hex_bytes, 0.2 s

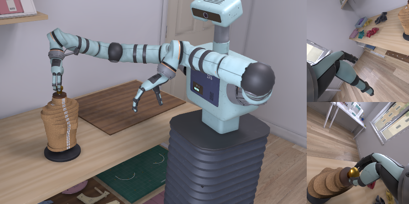R -353 589 1350, 1 100 -1, 5 -1 -100, 28, tips 13 19 105, 18 60 106, 3 58 105. L 14 513 1064, 0 100 0, 86 0 51, 81, tips 13 10 103, 18 -89 104, 3 -90 105. Base. Camera 1668, 3 42 90, 100 -6 0

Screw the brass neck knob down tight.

8037F77FD80A7FA891D938038427F18007AB7FC8008008008028097FC800800800000800800800800800800800800800800800800
